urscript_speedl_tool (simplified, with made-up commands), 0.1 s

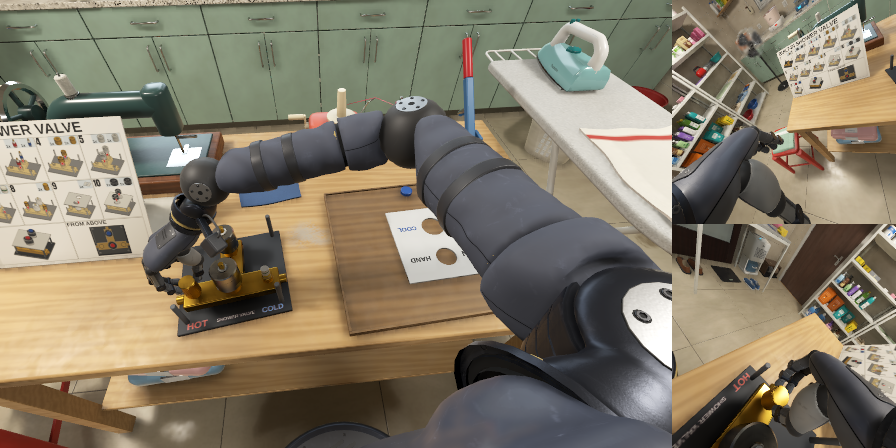R -281 514 291, 0 100 1, -89 1 -45, 21, tips 13 28 124, 24 64 125, 5 63 125, -9 41 58, -21 40 53. L -524 279 -102, 0 100 0, 65 0 -76, 96, tips 15 12 123, 21 -106 124, 4 -106 125, -13 -107 122, -28 -104 102. Base. Head -30 50. Camera 593, 0 77 64, 100 0 0

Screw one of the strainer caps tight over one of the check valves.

right: speedl(in_tool([0.000, 0.000, 0.000, 0.02, -0.01, 1.21]), a=5)
right: rq_move(240)
right: set_thumb([0.009, 0.006, 0.000])
right: set_index([0.000, 0.000, 0.000])
right: set_middle([0.000, 0.000, 0.000])
right: set_ring([-0.004, 0.008, -0.010])
right: set_little([0.000, 0.000, 0.000])
left: speedl(in_tool([0.000, 0.000, 0.000, 0.00, 0.00, 0.00]), a=5)
left: rq_move(0)
left: set_thumb([0.000, 0.000, 0.000])
left: set_index([0.000, 0.000, 0.000])
left: set_middle([0.000, 0.000, 0.000])
left: set_ring([0.000, 0.000, 0.000])
left: set_little([0.000, 0.000, 0.000])
set_base([0.000, 0.000, 0.00])
set_head([0.00, 0.00])
